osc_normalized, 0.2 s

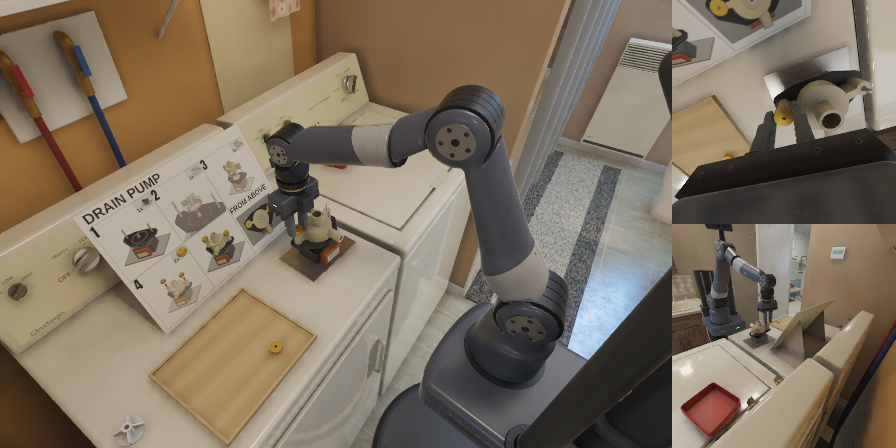R 552 121 118, 0 0 -100, 1 -100 0, 25. Camera 42 553 757, 49 -54 -69, -75 -67 0

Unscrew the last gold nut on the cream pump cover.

[0.000, 0.000, 0.000, 0.000, 0.000, -0.212, 0.28]
